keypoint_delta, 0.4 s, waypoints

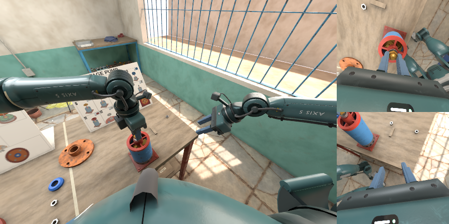R 138 378 309, -60 77 21, 31 -1 95, 46. L -121 353 252, 0 100 0, 66 0 -75, 21. Base. Camera 529, 0 68 73, 100 0 0

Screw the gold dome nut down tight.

R500500500 L500501501470500499534500501 B500500500
